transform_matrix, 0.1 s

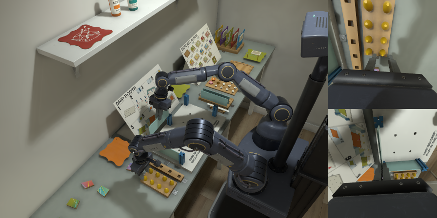R 591 109 149, 0 25 -97, -100 -1 0, 2. L 498 385 51, 0 0 -100, 0 100 0, 34. Base. Camera 12 834 1097, 43 -58 -69, -83 -55 -6
right matrix: 0.008 -1.000 0.001 0.591 -0.967 -0.007 0.253 0.109 -0.253 -0.003 -0.967 0.149; gripper: 0.002
left matrix: -1.000 -0.004 0.004 0.498 -0.004 1.000 0.001 0.385 -0.004 0.001 -1.000 0.051; gripper: 0.034
base: 0.000 0.000 0.000

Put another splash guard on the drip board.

right matrix: 0.002 -1.000 -0.002 0.591 -0.967 -0.002 0.255 0.108 -0.255 0.001 -0.967 0.142; gripper: 0.000
left matrix: -1.000 -0.004 0.004 0.499 -0.004 1.000 0.001 0.385 -0.004 0.001 -1.000 0.051
